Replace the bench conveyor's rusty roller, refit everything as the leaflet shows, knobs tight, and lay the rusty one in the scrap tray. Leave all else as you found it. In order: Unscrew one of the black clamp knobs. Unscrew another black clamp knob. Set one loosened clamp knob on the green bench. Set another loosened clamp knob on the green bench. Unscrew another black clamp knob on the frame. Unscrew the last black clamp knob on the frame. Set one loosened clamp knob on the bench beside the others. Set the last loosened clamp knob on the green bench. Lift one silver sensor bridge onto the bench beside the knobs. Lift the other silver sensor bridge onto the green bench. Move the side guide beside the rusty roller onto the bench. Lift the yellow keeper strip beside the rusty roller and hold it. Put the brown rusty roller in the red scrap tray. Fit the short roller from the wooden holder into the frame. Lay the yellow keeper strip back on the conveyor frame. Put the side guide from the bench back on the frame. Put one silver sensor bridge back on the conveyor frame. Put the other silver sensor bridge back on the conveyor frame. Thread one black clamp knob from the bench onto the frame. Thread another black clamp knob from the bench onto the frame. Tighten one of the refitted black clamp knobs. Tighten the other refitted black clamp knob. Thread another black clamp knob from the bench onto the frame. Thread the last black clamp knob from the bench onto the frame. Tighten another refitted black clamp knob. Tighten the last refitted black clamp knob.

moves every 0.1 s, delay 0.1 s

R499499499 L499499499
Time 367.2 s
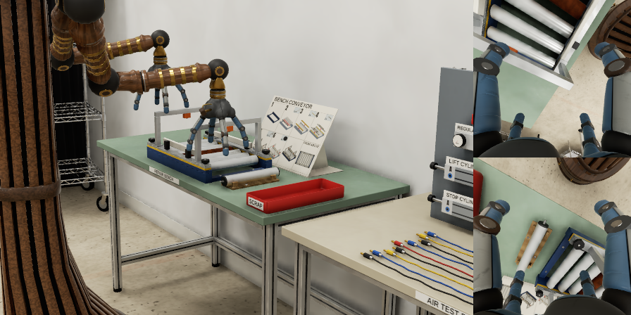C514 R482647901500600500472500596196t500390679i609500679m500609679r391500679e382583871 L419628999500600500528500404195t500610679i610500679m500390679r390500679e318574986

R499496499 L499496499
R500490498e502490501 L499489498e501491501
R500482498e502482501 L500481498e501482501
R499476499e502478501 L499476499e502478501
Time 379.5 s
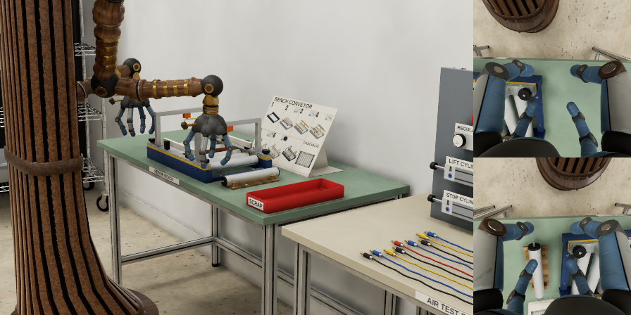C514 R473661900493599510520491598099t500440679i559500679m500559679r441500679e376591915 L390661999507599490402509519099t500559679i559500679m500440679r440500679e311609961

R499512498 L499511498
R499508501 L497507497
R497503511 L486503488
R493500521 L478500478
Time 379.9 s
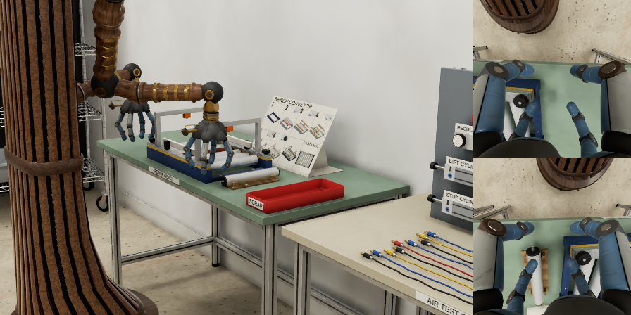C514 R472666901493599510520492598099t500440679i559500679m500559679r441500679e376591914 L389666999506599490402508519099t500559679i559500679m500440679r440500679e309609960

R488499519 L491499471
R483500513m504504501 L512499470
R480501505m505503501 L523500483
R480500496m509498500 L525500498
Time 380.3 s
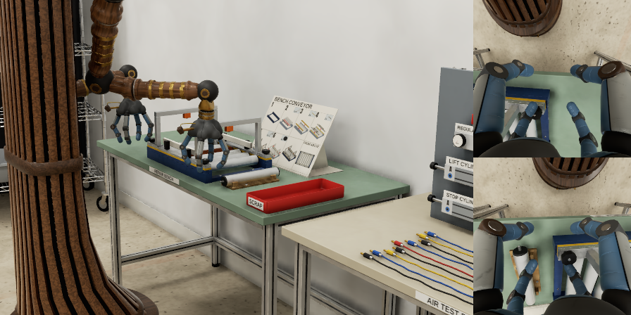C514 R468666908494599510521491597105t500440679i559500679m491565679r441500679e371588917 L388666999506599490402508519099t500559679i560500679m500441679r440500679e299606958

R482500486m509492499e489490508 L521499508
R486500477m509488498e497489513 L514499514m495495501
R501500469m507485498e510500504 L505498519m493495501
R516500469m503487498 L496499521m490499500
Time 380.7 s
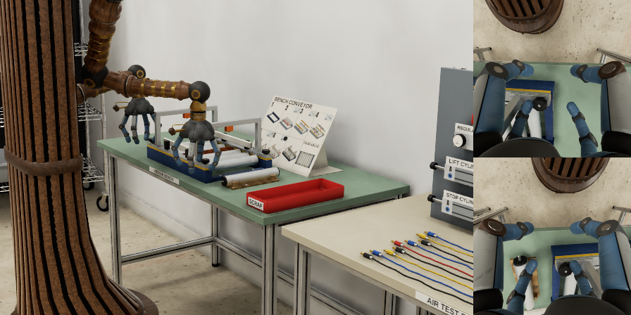C514 R462666900494599511519491598101t500440679i559500679m504561678r441500679e367584921 L396666999506599489402508520107t500559679i560500679m509433679r440500679e310609960

R526500488m501493499 L487499519m490507500
R527499511m496500501 L478500514m490512499
R514499522m495504501 L469500499m493516499
R499499524m496506501 L468499484m497515498
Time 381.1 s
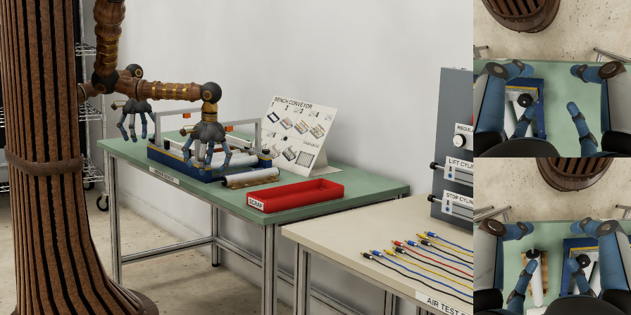C514 R472666900493599510520492598094t500440679i559500679m503554678r441500679e375588919 L391666999506599490402508519106t500559679i560500679m495434679r440500679e310609960

R489498519m499506501 L487499474m499509499
R483499513m503508501 L511499471m504501500
R480500505m506507501 L524499483m506497501
R479501498m510502501 L525499499m504495501
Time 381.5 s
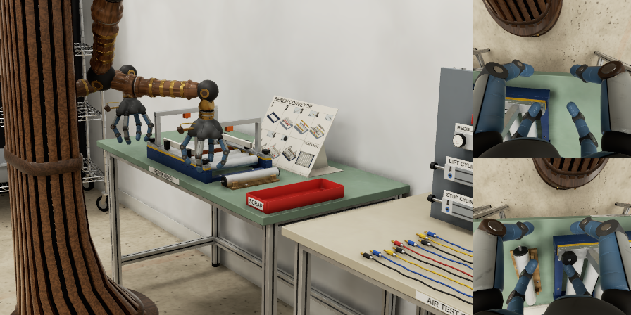C514 R466666908494599510521491597108t500440679i559500679m490568679r441500679e370584922 L389666999506599490402508519091t500559679i560500679m499449677r440500679e301607957

R481501487m510495500 L521500509m501490501
R486500478m509489500 L514500515m496488502
R500499469m508486499 L506499519m490488502
R516500469m503485498 L497499521m486494501
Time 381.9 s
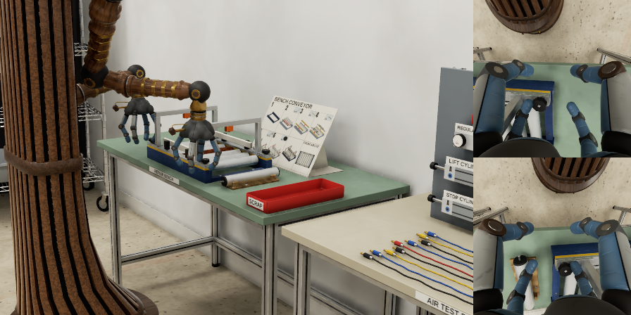C514 R461666902493599510519491598108t500440679i559500679m504568680r441500679e366583921 L396666999506599489403509521104t500559679i560500679m512436679r440500679e309609959

R526500488m501490498 L488499519m486503500
R527500511m496498500 L478500513m491510499
R514499521m495503501 L470500500m496513499
R499499523m496507502 L469500485m499514499
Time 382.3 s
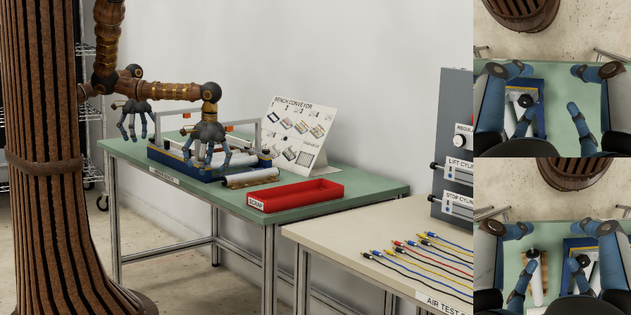C514 R472666900493599510520492598092t500440679i559500679m503552677r441500679e375589918 L390666999506599490402508519107t500559679i560500679m495432679r440500679e311609959

R488499520m499510502 L487499474m501509499
R483499514m503509501 L510499471m505503500
R480500506m508508501 L523499483m505499500
R479501497m512502500 L526499498
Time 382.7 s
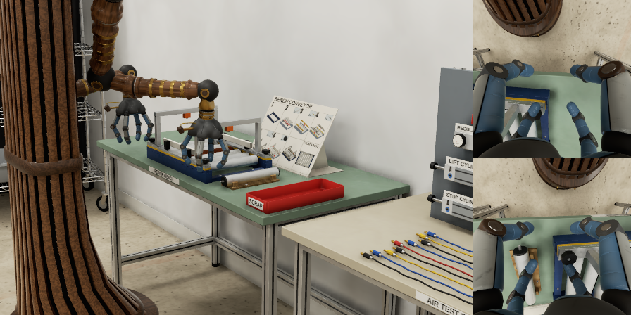C514 R468666908494599510521491597105t500440679i559500679m491565679r441500679e372586921 L388666999507599490402508519093t500559679i560500679m497446678r440500679e300606956

R481501486m510495500 L521500509m501493501
R486500477m507491499 L514500515m497492501
R500500470m503489499 L506499519m495491502
R515500470m500488499 L497499521m490496501
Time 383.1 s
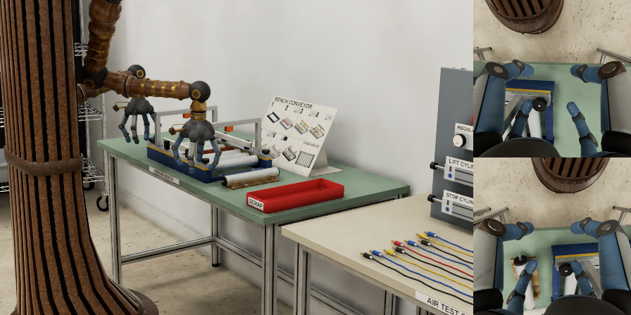C514 R461666902493599510520491598106t500440679i559500679m504565679r441500679e365584920 L396666999506599489402509520103t500559679i560500679m511437679r440500679e309609958

R526500488m499492499 L487499520m490504500
R528500509m496497500 L480500516m490511499
R516499510m496501500 L484500509m491516499
R503499503m496506501 Lm496517498
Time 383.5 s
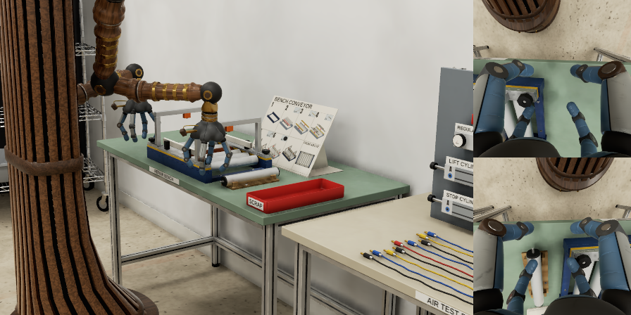C514 R472666900493599510519492598096t500440679i559500679m503556678r441500679e375589917 L392666999506599489402508519109t500559679i560500679m498431679r440500679e312609959

Lm499509499
Rm499502500 L498499499m504502500
R500500500 L497499498m505498501
R499500510 L486499490e479496499
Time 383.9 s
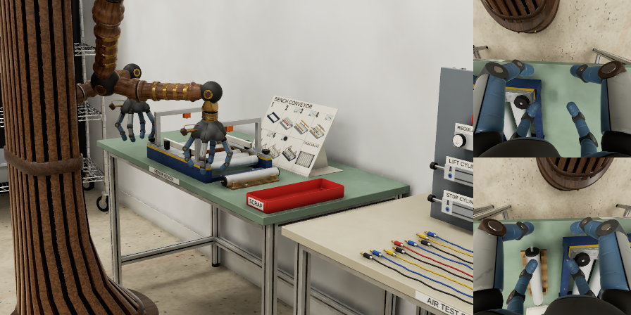C514 R472666900493599510520491598100t500440679i559500679m500560679r441500679e376590917 L390666999506599490402508519097t500559679i560500679m498443678r440500679e311609958

R495500520 L477499481
R488499520 L490500474m502498500
R483499513m504503501 L511500472
R481500505m505502501 L523499483m500499500
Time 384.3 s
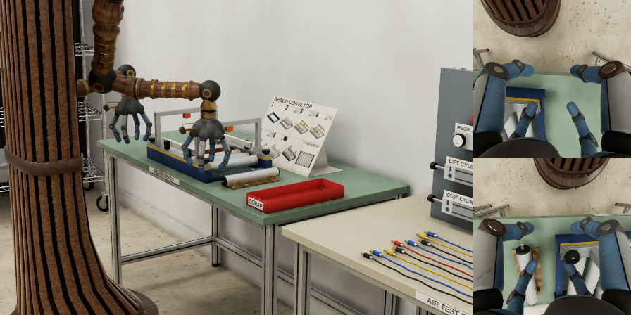C514 R469666907494599510520491598100t500440679i559500679m491560678r441500679e373587919 L386666999506599490402508519099t500559679i560500679m500441679r440500679e300606957

R480501496m508498501 L526499497
R482501486m508493500 L521499508
R487500477m509488499 L514499515m495495501
R501500469m507486498 L505499519m493495501
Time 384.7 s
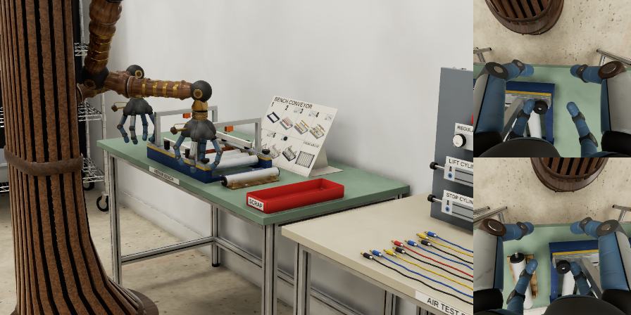C514 R461666904493599511520491598107t500440679i559500679m503567680r441500679e365585919 L395666999506599489402508520101t500559679i560500679m511438679r440500679e309609958

R515500469m502487498 L496499521m490500500
R526500488m500493499 L487499519m489507499
R528500511m496500500 L478500514m490513498
R514499522m495504501 L470500500m492517498
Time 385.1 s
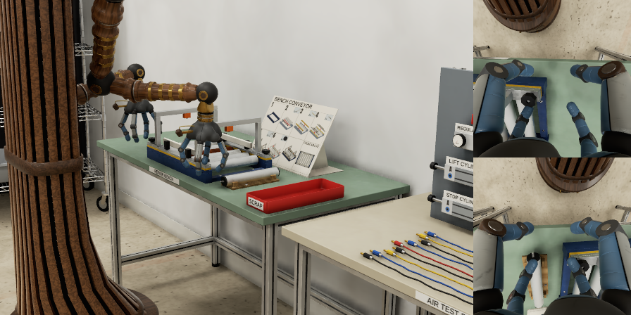C514 R471666899493599510520492598092t500440679i559500679m505552678r441500679e375590916 L392666999506599490402508519110t500559679i560500679m497430679r440500679e311609959

R499498524m496508501 L469499484m497516498
R488499519m498508501 L487499473m499510499
R483500513m502508501 L510499471m504501500
R481500505m508507501 L524499483m506496501
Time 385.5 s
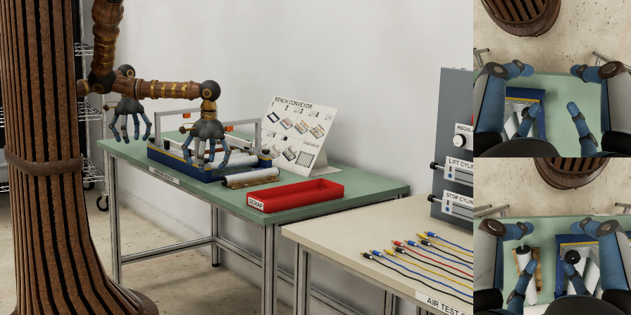C514 R469666907494599510520492598099t500440679i559500679m490559678r441500679e373588918 L385666999507599490402508519094t500559679i560500679m494446677r440500679e300607956

R479501497m511501501 L526499499
R481501487m510495500 L521500509m501491502
R486500478m508490499e495494507 L515500515m496489502
R501499470m504488499e512497511 L506499519m493489502
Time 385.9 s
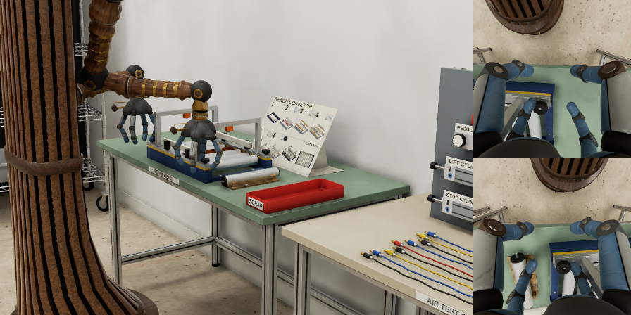C514 R462666905493599510520491598110t500440679i559500679m502570680r441500679e366585919 L395666999506599489402508520095t500559679i560500679m511445678r440500679e307608957

R515500470m500488499e524507501 L497499521m489494501
R525500489m499492499 L487499520m489503500
R527500510m496497500 L478500514m491510500
R515499521m496502500 L469500500m491515499
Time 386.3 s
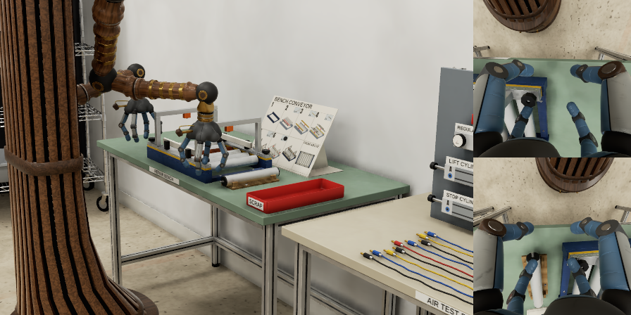C514 R469666898493599510520491598094t500440679i559500679m505554678r441500679e373587920 L393665999507599489402509520114t500559679i560500679m500426680r440500679e313609959

R499499524m496507502 L468499484m496516499
R488499519m498507501 L487499473m499514498
R483500513m502508501 L510499471m504505499
R480501505m508508501 L523500484m506499500
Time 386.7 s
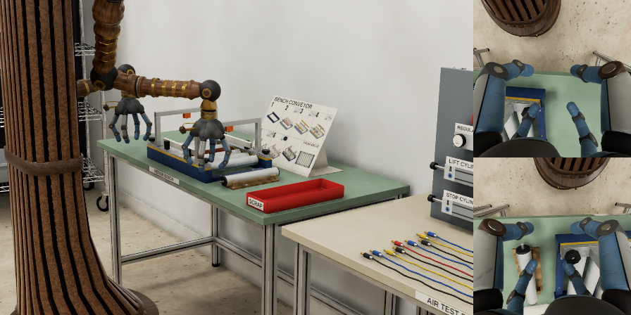C514 R470665907494599510520492598098t500440679i559500679m490558678r441500679e374585922 L386665999507599490402508519096t500559679i560500679m494444678r440500679e301607955

R480501496m512502501 L526500499m504493501
R481500487m511495500 L522500508m502489502
R486500478m507491499 L515500515m496487503
R500500470m504489499 L506499519m491487503
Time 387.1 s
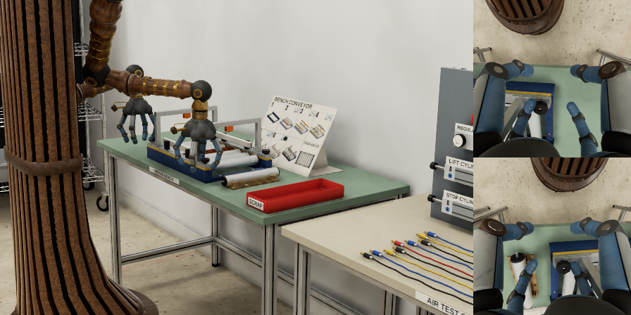C514 R461666904494599510520491598106t500440679i559500679m504566679r441500679e366583922 L395666999506599489402509520099t500559679i560500679m512441678r440500679e310609957

R515500470m500491499 L497499521m486493502
R526500488m499492499 L487500519m487502500
R527500510m498496500 L478500514m491509499
R515499521m497501500 L470499500m496513498e474495497
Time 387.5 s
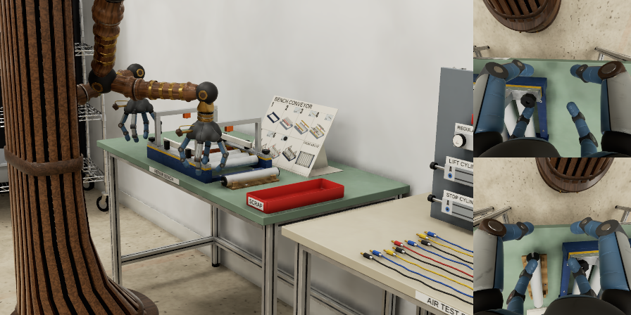C514 R471666899493599510519491598092t500440679i559500679m506552677r441500679e376588919 L392665999506599489402508519112t500559679i560500679m495428680r440500679e312609958

R499499525m496507502 L469499485m500514498
R488499521m496510502 L488499474m501511499
R482500514m501511502 L510500472m504505500
R480501506m508511502 L523500483m504500501
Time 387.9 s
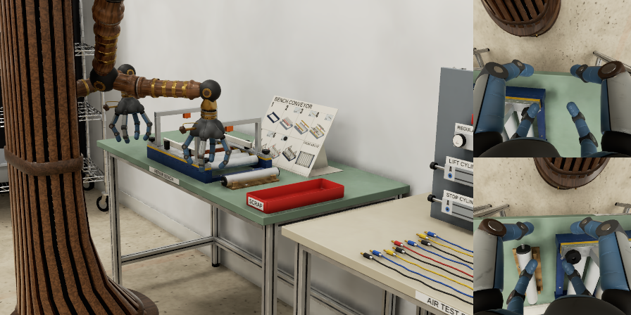C514 R469665907494599510521491597099t500440679i559500679m488559678r441500679e372585922 L387665999507599490402508519093t500559679i560500679m495446678r440500679e300607956

R479501498m513506501 L526500498m504494501
R481501487m512498500 L522500509m502490502
R486500479m508492499 L515500515m496488502
R500500470m505489499 L506499519m491488502
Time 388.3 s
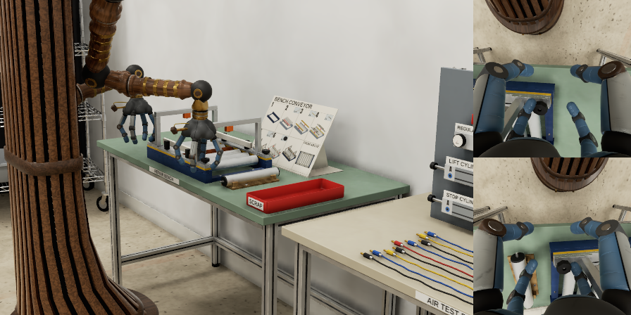C514 R462666905494599510520491598111t500440679i559500679m502571680r441500679e367583922 L395666999506599489402508520095t500559679i560500679m511445678r440500679e307608957

R514500469m500487499 L497499521m487493501
R525500488m499490499 L487499520m486502500
R528500509m494495500 L481499516m491510499
R517500511m497502500 L485500509m496513499
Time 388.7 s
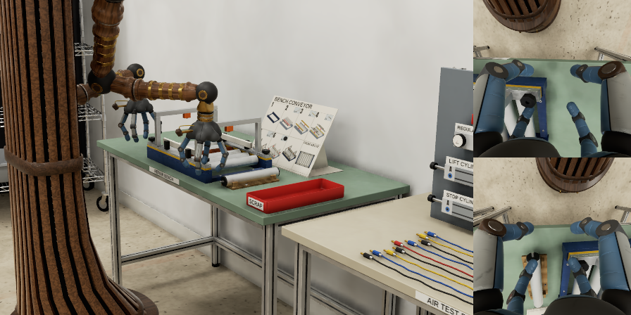C514 R471666899493599510519491598093t500440679i559500679m506552677r441500679e375589918 L392665999506599489402508519108t500559679i560500679m496432679r440500679e312609958

R505500504m496507501 Lm500510499
Rm496507501 Lm503505500
Rm496505501 Lm504502500
R499500500m498502501 L497499497m503500500
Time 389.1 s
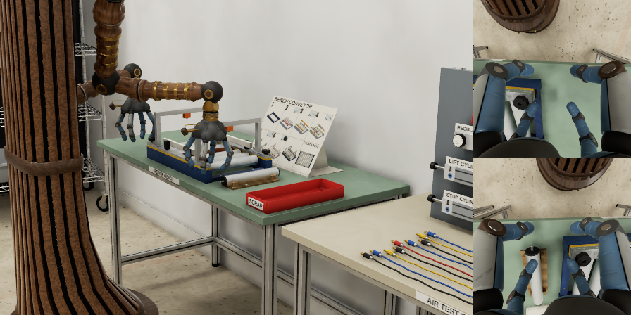C514 R472666900493599510520492598099t500440679i559500679m501559679r441500679e377589918 L390666999506599490402508519099t500559679i560500679m498441679r440500679e312609958

R497500510 L486499490
R495499519m501499500 L477499481
R489499519 L491499473m501499500
R484500513 L511499471
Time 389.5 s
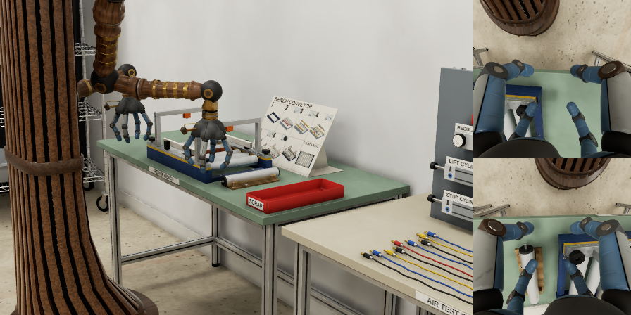C514 R471666906493599510520492598098t500440679i559500679m495558679r441500679e375588920 L384665999506599490402508519099t500559679i560500679m499441679r440500679e304608956

R481500505m506502500 L522499484
R479500496m511498500 L525500498
R482500485m508493499 L521500508
R488500477m505490499 L514499515m495498501
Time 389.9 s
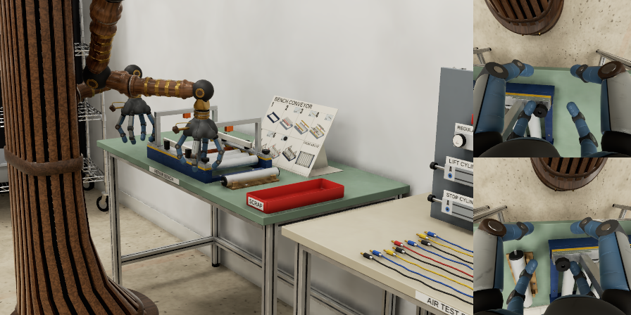C514 R463665907493599510520491598106t500440679i559500679m502566679r441500679e367584921 L394666999506599490402508520100t500559679i560500679m505440679r440500679e305608956

R501500471m501492499 L504499519
R515500471m499495499 L495499519m493506500
R525500489m497499500 L486499517m494511499
R528500509m496502500 L481500513m498513498
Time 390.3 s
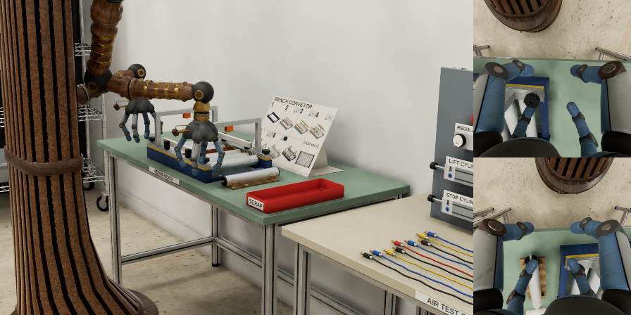C514 R468666897493599510520491598097t500440679i559500679m503556678r441500679e372588918 L394665999506599490402508519105t500559679i560500679m496435680r440500679e313610958

R517500510m497503501 L486500507m501511498
R505500503m498505501 L494499502m502505499
Rm499502501 L498499500m503499500
Rm500501500 Lm503496501
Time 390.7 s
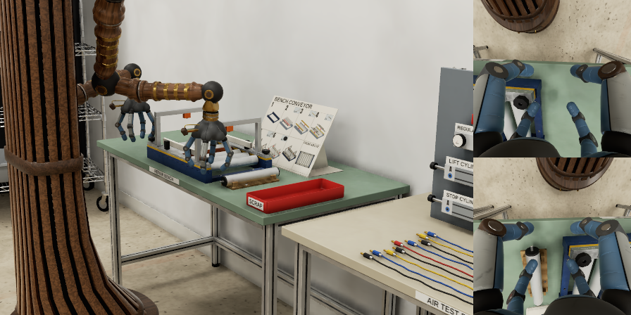C514 R472666900493599510520492598100t500440679i559500679m500559679r441500679e376590917 L390665999507599490402508519095t500559679i560500679m497444678r440500679e312609957

R501500500t500503500i497500500m500497500r503500500 L502499500t500497500i497500500m502501501r502500500
R508499506t500505500i495500500m500495500r505500500 L509499505t500495500i495500500m501504500r505500500
R515499513t500505500m500495500 L518498508m500505500
R511499523t500505500i495500500m500495500r505500500 L527498500t500495500i495500500m500505500r505500500
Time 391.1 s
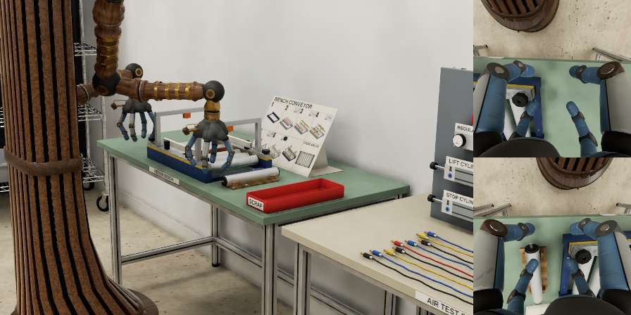C514 R475665902493599510520492598093t500444679i556500679m500557679r444500679e377590917 L393665999507599490402508519092t500556679i557500679m500445679r443500679e314610958

R501499530t500505500i495500500m500495500r505500500 L531498488t500495500i495500500m500505500r505500500
R490499530t500505500i495500500m500495500r505500500 L525498479t500495500i495500500m500505500r505500500
R483498525500501500500t500505500i495500500m500495500r505500500 L516498475t500495500i495500500m500505500r505500500
R483496516500507500500t500505500i495500500m500495500r505500500 L509497478501501499500t500495500i495500500m500505500r504500500
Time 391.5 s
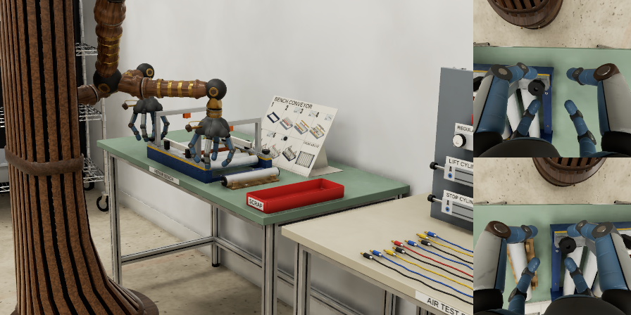C514 R473665917493599510520492598080t500451679i550500679m500550679r450500679e375587921 L406665999506599490402508519079t500549679i550500679m500451679r449500679e321611959

R487496509500513501500t500505500i495500500m500495500r505500500 L505496483500502499500t500495500i495500500m500505500r504500500
R494497504499515502500t500505500i495500500m500495500r505500500e499484518 L502497491500502499500t500495500i495500500m500505500r504500500
R499499501499514502500t500505500i495500500m500495500r505500500e504487516 L501498497500502500500t500495500i495500500m500505500r504500500
R500501500499509501500t500505500i495500500m500495500r505500500 Lt500496500i495500500m500505500r504500500
